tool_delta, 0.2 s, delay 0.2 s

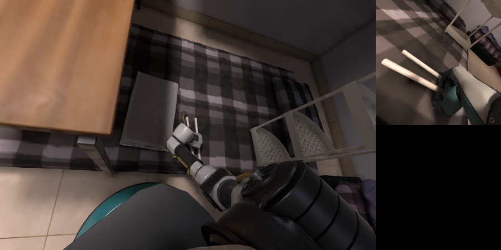R 329 877 252, 0 100 0, 100 0 6, 0, tips 17 35 106, 19 57 107, 6 44 65, -9 41 58, -20 38 54. Base. Head -43 47. Camera 1012, 32 88 35, 94 -34 0

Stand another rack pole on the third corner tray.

R500500471500500500500t504517490i502484490m500500500r500500499l501500501 B500500500
